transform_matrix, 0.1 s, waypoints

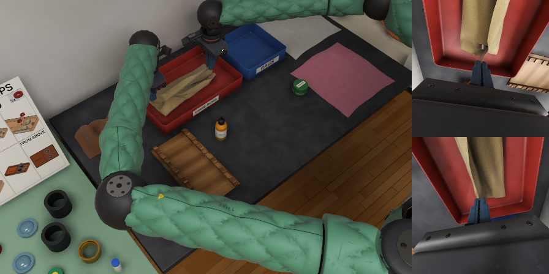R 911 24 78, 1 0 -100, 100 0 1, 2. L 918 257 79, 0 0 -100, -100 0 0, 2. Base. Camera 106 683 1091, 46 -37 -81, -62 -78 0
right matrix: 0.000 1.000 0.006 0.911 1.000 0.000 0.004 0.024 0.004 0.006 -1.000 0.078; gripper: 0.002
left matrix: 0.001 -1.000 0.003 0.918 -1.000 -0.001 0.005 0.257 -0.005 -0.003 -1.000 0.079; gripper: 0.002
base: 0.000 0.000 0.000

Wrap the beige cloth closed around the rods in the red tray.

right matrix: 0.001 1.000 0.016 0.911 1.000 -0.001 -0.002 0.024 -0.002 0.016 -1.000 0.080; gripper: 0.000
left matrix: 0.001 -1.000 0.013 0.918 -1.000 -0.001 -0.001 0.257 0.001 -0.013 -1.000 0.080; gripper: 0.003
base: 0.000 0.001 0.000
